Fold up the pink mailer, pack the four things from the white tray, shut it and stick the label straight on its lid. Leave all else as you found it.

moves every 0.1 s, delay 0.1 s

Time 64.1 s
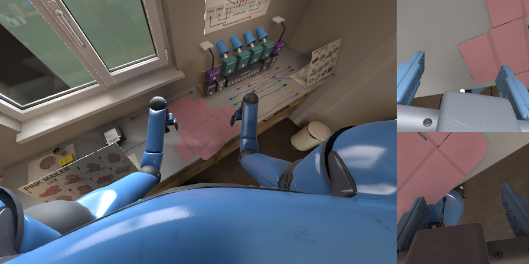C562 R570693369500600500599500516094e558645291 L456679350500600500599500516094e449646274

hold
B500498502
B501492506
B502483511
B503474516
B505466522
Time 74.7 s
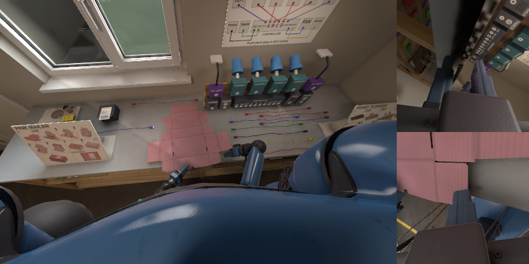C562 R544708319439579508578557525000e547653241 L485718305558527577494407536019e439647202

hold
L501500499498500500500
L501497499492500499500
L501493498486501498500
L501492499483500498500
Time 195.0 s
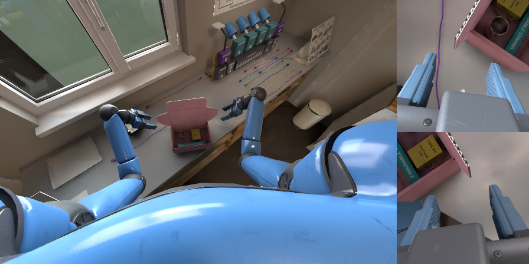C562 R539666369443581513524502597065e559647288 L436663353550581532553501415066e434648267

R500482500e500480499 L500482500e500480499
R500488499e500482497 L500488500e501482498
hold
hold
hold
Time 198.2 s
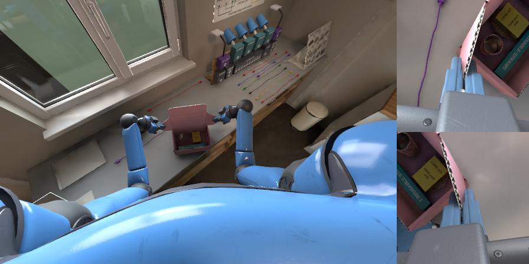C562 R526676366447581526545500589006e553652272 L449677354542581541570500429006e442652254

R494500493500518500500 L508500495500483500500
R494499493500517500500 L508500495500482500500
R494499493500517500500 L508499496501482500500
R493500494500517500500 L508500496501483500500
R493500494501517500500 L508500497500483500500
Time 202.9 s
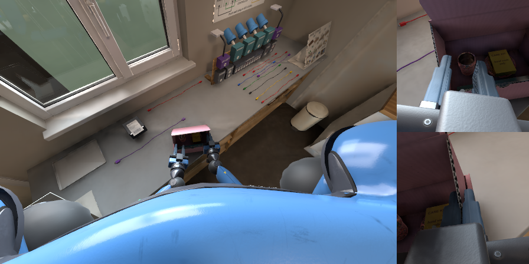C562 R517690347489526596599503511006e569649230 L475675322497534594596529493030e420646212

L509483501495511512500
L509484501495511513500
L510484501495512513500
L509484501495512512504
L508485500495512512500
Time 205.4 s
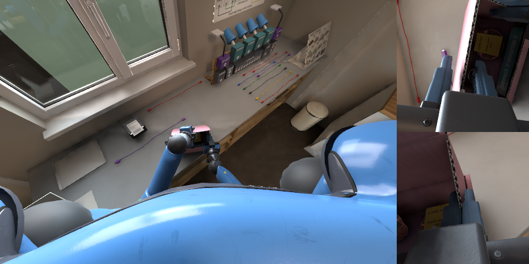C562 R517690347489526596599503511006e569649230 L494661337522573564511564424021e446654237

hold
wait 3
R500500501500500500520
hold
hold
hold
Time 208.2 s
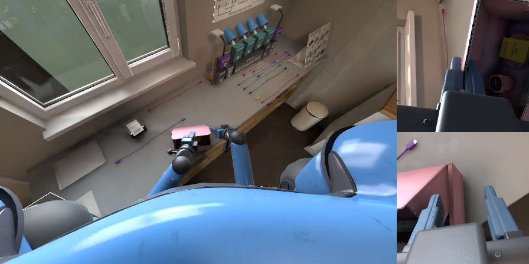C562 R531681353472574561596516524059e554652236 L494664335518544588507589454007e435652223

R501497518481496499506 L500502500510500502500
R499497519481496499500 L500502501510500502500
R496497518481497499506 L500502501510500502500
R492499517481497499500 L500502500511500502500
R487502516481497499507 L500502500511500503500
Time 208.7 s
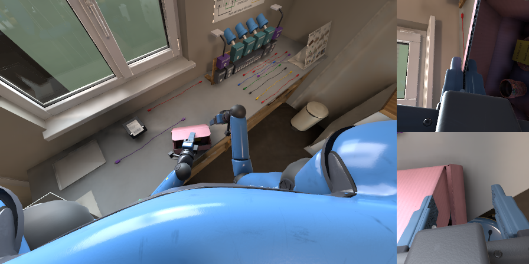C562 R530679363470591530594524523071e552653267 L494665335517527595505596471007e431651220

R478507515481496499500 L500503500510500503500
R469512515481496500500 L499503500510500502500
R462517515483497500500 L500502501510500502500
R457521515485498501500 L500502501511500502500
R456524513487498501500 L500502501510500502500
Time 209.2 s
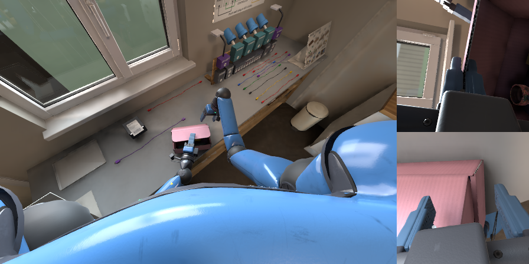C562 R514686372470595495593531520078e546643295 L494667335516510598502599490007e430651220

R457525511490499501500 L500502501510500502500
R462523507492500502500 L499501501509500502500
R470519503494500502500 L499501501507500502500
R475516501496500501500 L500501501506500502500
R476516500496500501500 L500501500506500502500
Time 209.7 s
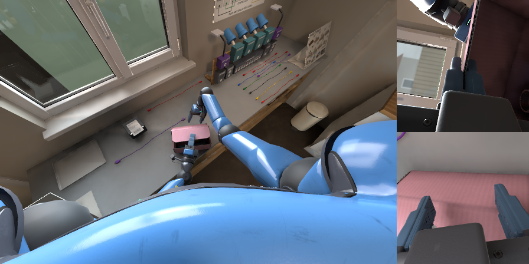C562 R494698376468592477592536515078e535629313 L494668336517495599500600505007e432651221

R483514497497500501500 L500501500507500502500
R494512492 L500501502509499502500
R501511490 L500501501508499502500
R502510491 L501500500504500501500
R501507494
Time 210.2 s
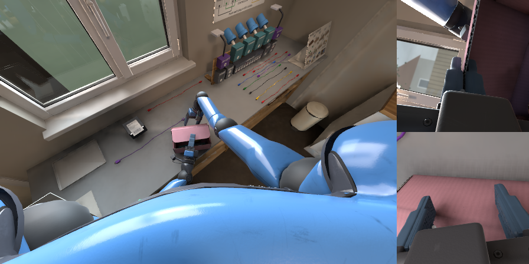C562 R488705373467591474592538514078e531623318 L494669336516484597498599517007e434652223

hold
hold
hold
L499506500498500500513
L499512499496500500528
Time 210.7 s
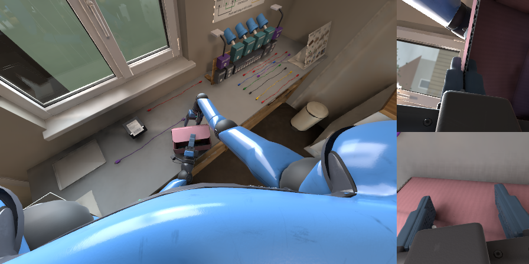C562 R488707373467591474592538514078e531624317 L494669336517484597498599517007e434652223

L500518498491500499500
L500521497485500498538
L500520496482500497500
L500520494481500497513
L500521493481500497500
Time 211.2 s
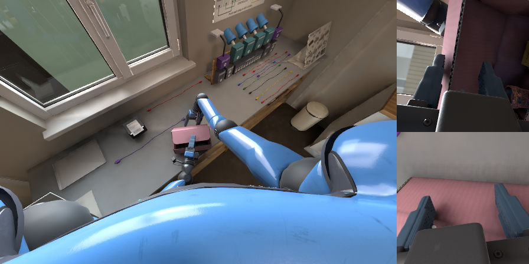C562 R488706373467591474592538514078e531624317 L495678334516508598501600492051e431651222

L500521492480500497504
L500521492480500497500
L501521493480500497500
L500520495481500497500
L500517496483500497500
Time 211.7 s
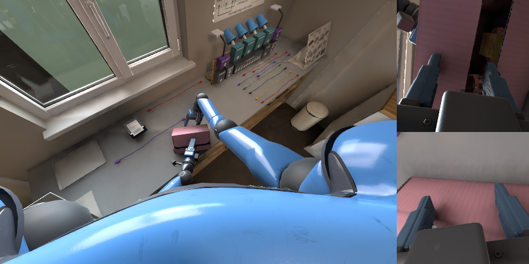C562 R488706373467591474592538514078e531624317 L495687331517537592505592462055e430651220

L500515497484500497500
L500514498486500498500
L500513498490500499500
L501513498493500499500
L501513498495500499500
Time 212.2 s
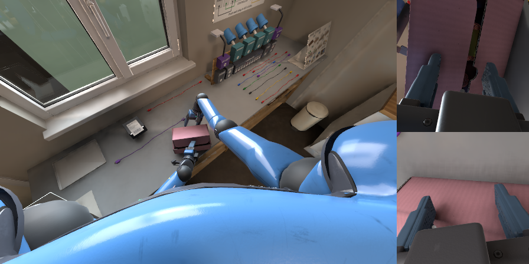C562 R488706373467591475592538514078e531624317 L495694329519555582508582443055e432651221

L501513497496500499500
L501513496
L501513496
L501514496
L501513495
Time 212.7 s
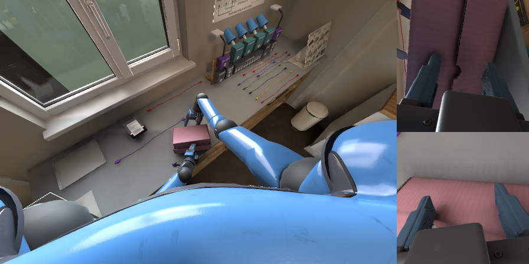C562 R488706373467591474592538514078e531624317 L496701326519557580509580440055e432651221

L501507492
L502501489
hold
L500500497499500500500
hold
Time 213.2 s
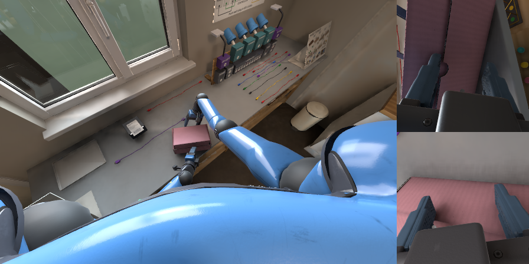C562 R488707372467591474592538514078e531624317 L496702322519558579509579440055e430651220

L501499499
hold
R502497501501500500500 L500498499500500500465
R507484507504500500500 L501489494
R513471513507500499482 L501478491500500500460
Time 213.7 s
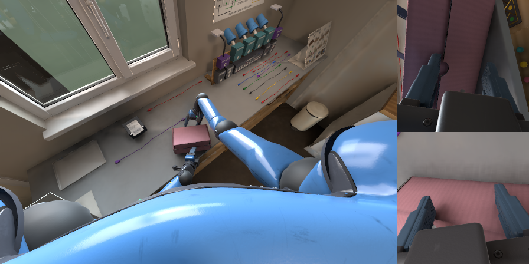C562 R489705373467591475592537514078e531625316 L496701322519558579509579439055e430651220

R516472508507500499500 L497471500496500499460
R517480499505500499500 L491469514492500499460
R518486495504501499500 L488468521491500499460
R519487495505501499467 L488470523491501499500
R526485490506502499500 L491481526
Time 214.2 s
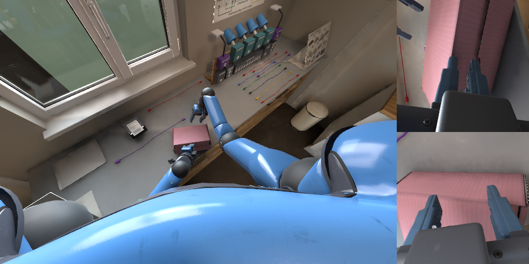C562 R498693375468594486592534518053e537635307 L493685327520567572510572431015e433651219

R534484483507503498474 L494496529498500500500
R538485478508503498500 L497512519
R539487477509502498474 L499521507
R539489476509502498500 L499524500
R537490477509503498500 L499523498
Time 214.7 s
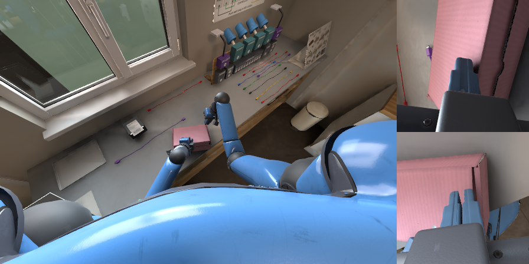C562 R517685365471596503594528518000e546646288 L490688336521569569510569428000e440653226

R524494486505502499500 L500520498
L500517498
R501501501 L500513499
L499509500
L499504500
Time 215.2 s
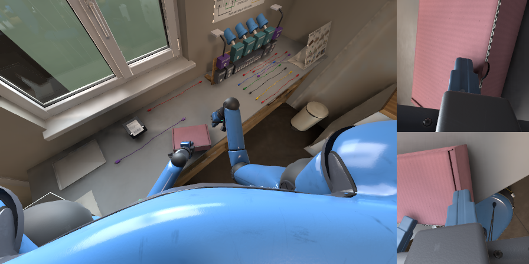C562 R525683359472596509595526518000e550650278 L490697335521569569510569428000e440653225

L500502499
hold
hold
R496498502501493498500 L478493502501494501510
R493496504502486495500 L456484505502489501513
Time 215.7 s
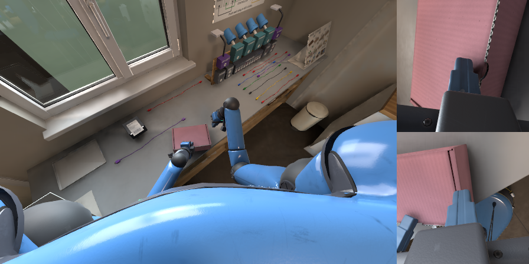C562 R525683360473596509595525519000e550650278 L489697336520568570510570429000e439653225

R491495505503484494500 L447482506502487501500
R490496505503483494500 L445485505502487502521
R490497505502483494500 L444488504503488502500
R490497506502483495500 L444489503503488502517
R490497506503483495500 L444489503502488502500
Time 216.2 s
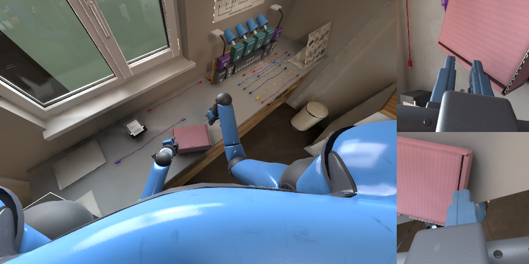C562 R520681363481598506586514549000e547648284 L460690338502566575524573436028e441652217

R490497506503484494500 L444488504502488503508
R489497506503484494500 L444489503502487503500
R489498507502483495500 L443488503503487502508
R489498507503483495500 L443488503503488502500
R490498507503484494500 L444489503503488502508
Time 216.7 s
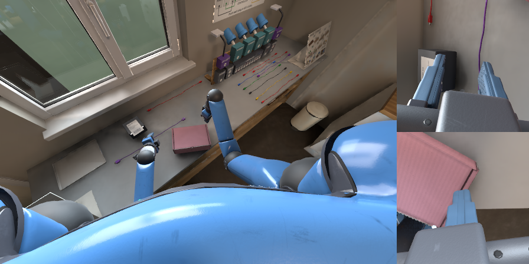C562 R514680366489599506567503574000e542646289 L430684340483563576535576445045e447651216

R489498507503484495500 L444489503502487502500
R489499507503483495500 L447489502502488503500
R489499508503484494500 L467492501502493502500
R489498507503485495500
R494498504502490497500 L498498500
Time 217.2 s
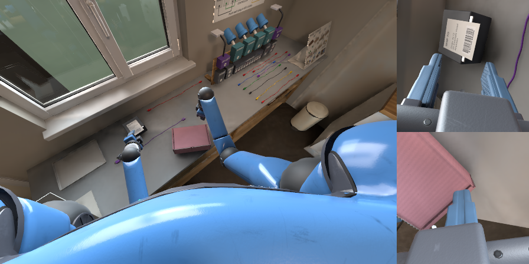C562 R508679370497600509541492591000e538643293 L406680341468559574541579454053e451653222

R499499501
hold
hold
hold
hold
L495507508
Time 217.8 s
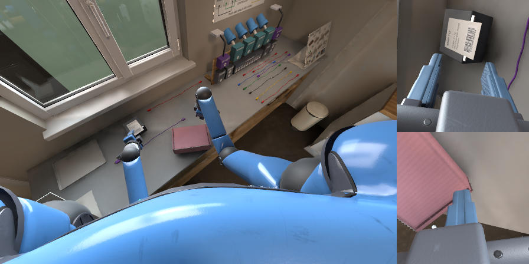C562 R507679371498599510535491593000e536643293 L406680341468559574541579455053e450653222

L492515515500501500500
L492521514499502500500
L494523511
L494526514
L492527519
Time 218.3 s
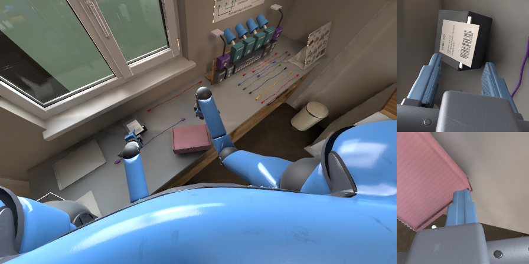C562 R507679371498599510535491593000e536643293 L403688347469560574540579453053e449653228

L490521522
L490513523
L491506521
L493501517
L497499509
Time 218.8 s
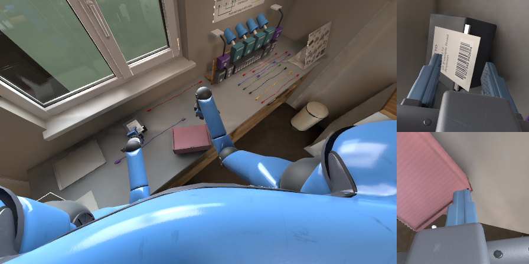C562 R507679371498599510535491593000e536643293 L398698360469560574540579453053e443654243

hold
hold
L500499500500500500460
L500500500500500500460
L500500500500500500460
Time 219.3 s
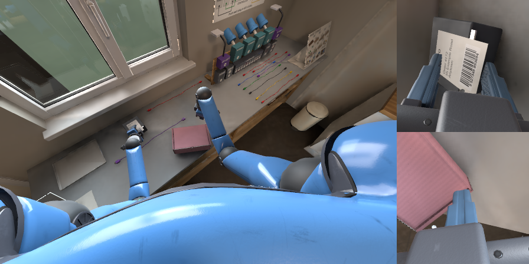C562 R507679371498599511535491593000e536643294 L397698361469560574540579453053e443654244

hold
L500499500500500500460
L498497503501500500466
hold
L499500500
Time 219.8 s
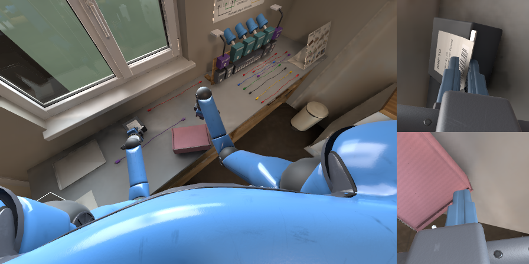C562 R507679371498599511535491593000e536643294 L397698362469560574541579454004e443653244

hold
hold
hold
hold
hold
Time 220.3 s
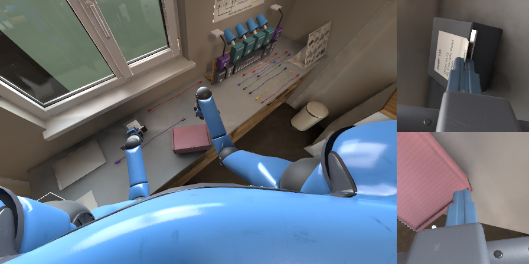C562 R507679371498599511535491593000e536643294 L397698362469560574541579454000e443653244

L500494501
L499487502
L497476504
L496470504
L496465504
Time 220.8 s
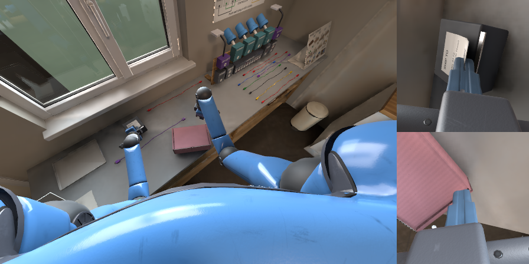C562 R507679371498599510535491593000e536643294 L396691362469560574541579454000e443653244

L497462503
L499461501
L502463498
L502477498
hold
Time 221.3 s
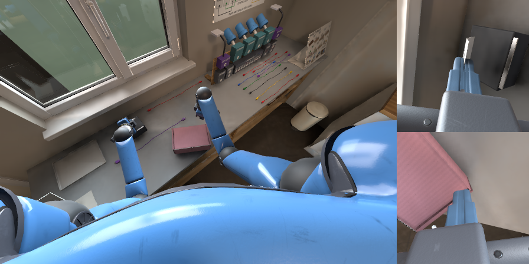C562 R507679371498599510535491593000e536643293 L396673363469560574541579454000e442653246

hold
hold
L523501496502504501500
L546502490504508502500
L555503487505509503500
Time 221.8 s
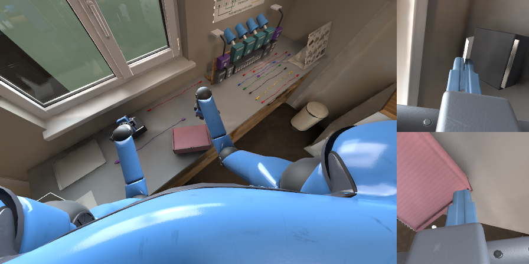C562 R507679371499599510535491593000e537643293 L400671362471559576539579454000e443653244

L554502487506509503500
L554502488505510502500
L553503489505510502500
L553504489505509502500
L554504488505509502500
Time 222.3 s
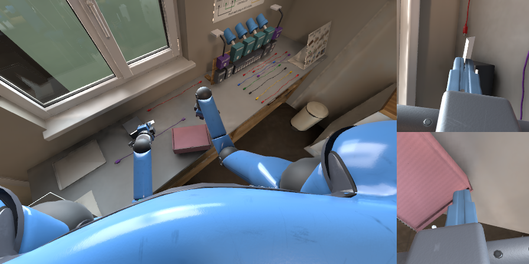C562 R507679371498599510535491593000e536643294 L429672355482550585527585456000e446653227

L555504488505509502500
L555504488505510502500
L554504488505510502500
L554504488505510502500
L554506488505509502500
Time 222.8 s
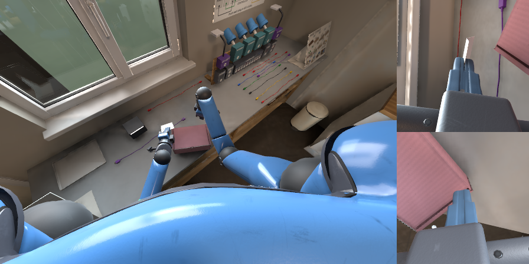C562 R507679371498599510535491593000e536643294 L459674349495541591516590460000e441652218

L554508488504509502500
L554509488504510502500
L550510489504509501500
L531507493502505500500
L510503498500502500500
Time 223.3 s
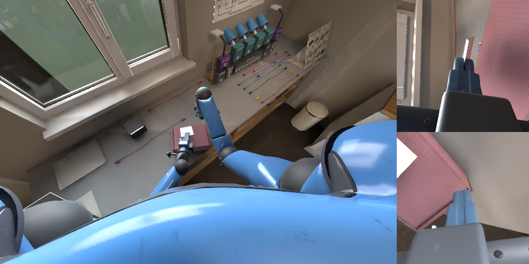C562 R507679371498599510535491593000e536643293 L488679342509533594506594466000e436652222

hold
hold
L500500500
hold
R494502498 L500504502
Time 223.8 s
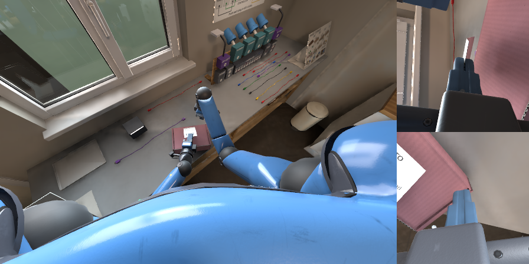C562 R507679371498599510535491593000e536643293 L490679341511533594506594466000e436652223

R482506493500501500500 L499511505500501500500
R474509490 L498513506
R472509489500501500500 L498512503500501500500
R474511489 L500510499
R478515489500501501500 L501509496
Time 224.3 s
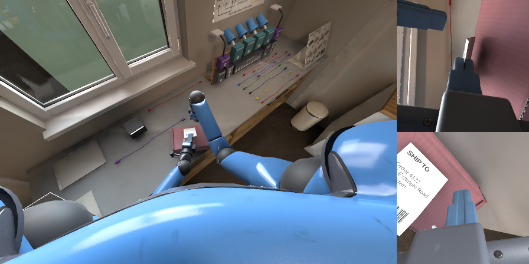C562 R498682367499599510536491593000e533643292 L490684343512533594505594466000e437653224

R482519489 L501511494
R486522490 L501513493
R490522491 L501513494
R492518492 L501514495
R494515495 L501510496
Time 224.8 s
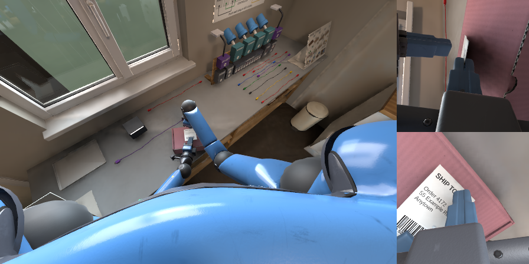C562 R488693362498599510537491592000e531644288 L490691340512533594505594466000e436652224

R497514498 L500504498
R500510499 L499501500500500500514
R501504500
L500500500
R500501500
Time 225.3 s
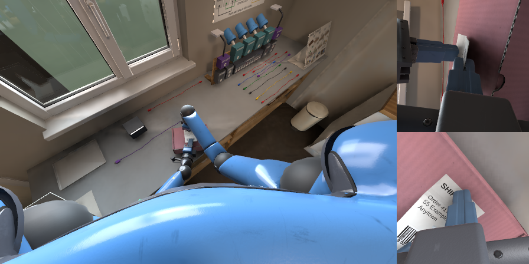C562 R487699361498599510537491592000e531644287 L490694339512533594505594466009e436652224

L502500492
L503499479
L503501470
L503504470
L501512479
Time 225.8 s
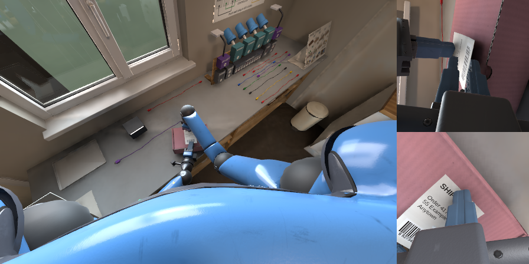C562 R487699361498599510537491592000e531644287 L491694332512533594505594466014e431651221

L500520494
R500501498 L500519502
R501501493 L500510502
R503501485
R504502476
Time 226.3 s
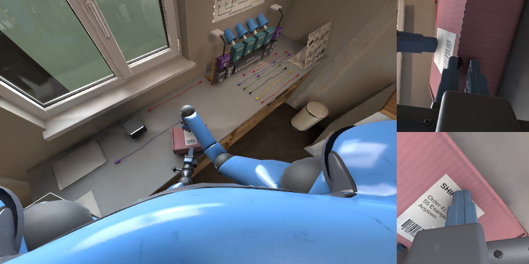C562 R487699359498599511537491592000e532646284 L491701327512533594505594466014e430651221

R504502471
R505502469
R505502470
R505502471
R504502475
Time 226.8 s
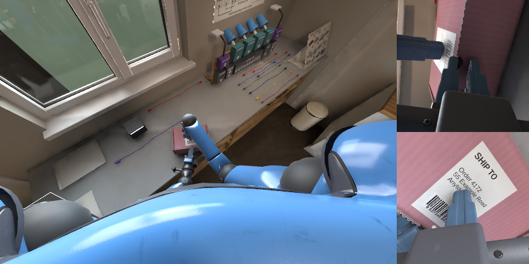C562 R489699345498599511537491592000e537650275 L491701327512533594505594466014e430651222

R503502479 L500500501
R502502486
R501501493
hold
R500501500
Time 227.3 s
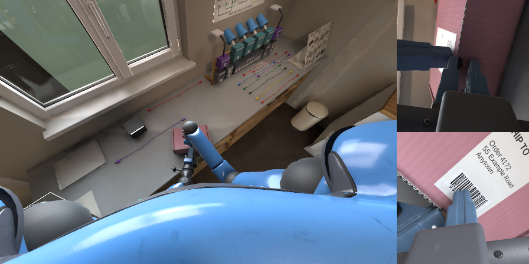C562 R490700336498599511537491592000e541652268 L491701327512533594505594466014e430651222

hold
R500497501 L501497498
R500491501 L501491492
R503481502500500500517 L492487488496500502516
R508472504 L475485487490499505500
R515471507501500500532 L463485487486498507518
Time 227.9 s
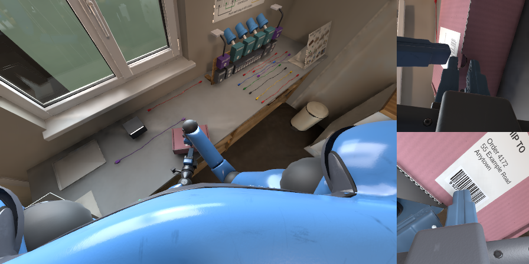C562 R491696336498599510537491592000e540652268 L490698324512535593504593464014e427650219

R523477509502500500500 L462489486485496509500
R529483511503500500539 L465493485486495510503
R532487512503500500500 L466496486486494510500
R533488512503500500525 L466497486486493510500
R533488512504500500500 L466496485486493510500
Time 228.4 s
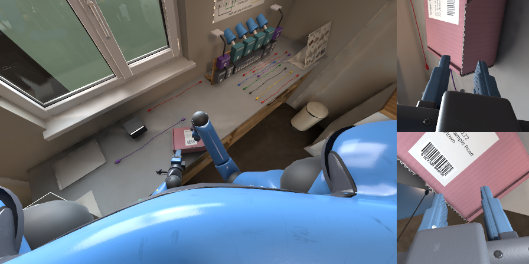C562 R504684341497599514537488592048e544652268 L470693316497560580494580440033e423646207

R533488512504500500517 L466497484486493510500
R533488511504500500500 L465497484486492510503
R532489511504501500517 L466496484487492510500
R532489512504501500500 L466496484487492510500
R525491509503500500500 L466496484486492511500
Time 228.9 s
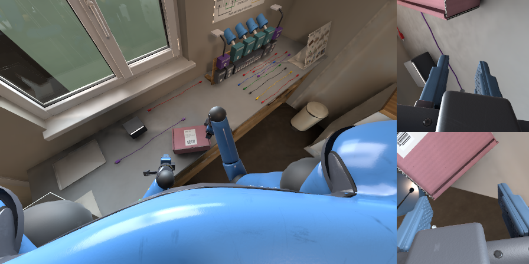C562 R522677348497598521537482591093e548653266 L452691307476576561490560421036e427645202

R512495504 L466495485486492511500
L465495484486492511503
L465495483486492511500
L466495484487492510500
L466494484487492511500
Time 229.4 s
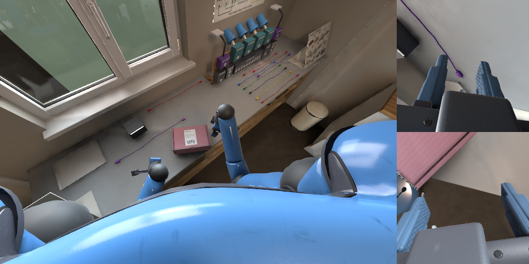C562 R529675350496597524537479590094e549653267 L433688298454582535493535407039e434647203

L466493483486492511500
L466493484486492511500
L466493483486492511503
L466493483487492511500
R500500500 L466492483487493511504
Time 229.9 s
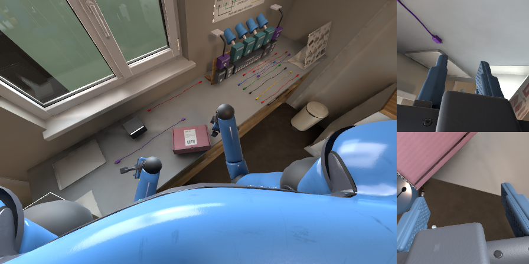C562 R529675350497597524537479590094e549653267 L415685289437577507502510400039e442649206

L467492484486493511500
L467492484486492511500
L467491484486492511500
L468491484486492512503
L468491484486493512500
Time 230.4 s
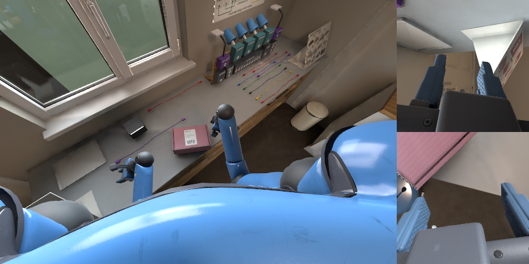C562 R529675350497597524537479590094e549653267 L397681280425562479515486402043e448651213

L468490484486493511500
L468490484486493511500
L469490485486493511500
L469490485487493511500
L469489485487493511503
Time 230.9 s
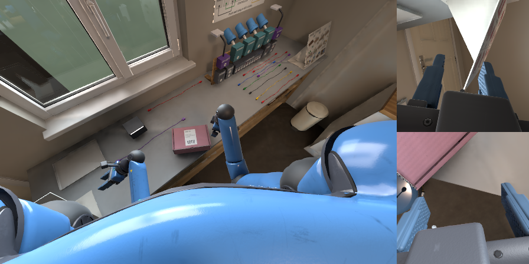C562 R529675350497597524537479590094e549653267 L380676271419538455533465412046e450652221

L469489486486493511500
L470490486485493511504
L470489486486493511500
L476491490489495509500
L489495496
